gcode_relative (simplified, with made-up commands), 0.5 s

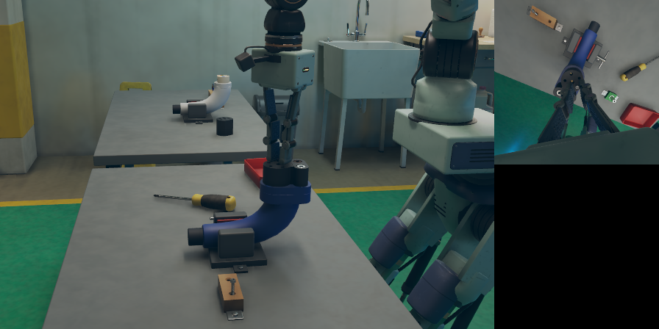R 454 219 191, 0 -1 -100, 67 -74 1, 15. Base. Camera 662 1175 476, -15 -94 -30, -99 15 2

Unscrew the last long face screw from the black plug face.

G91 G1 X-0.5 Y0.0 Z0.5 A0.1 B-0.2 C-18.5 S14.7
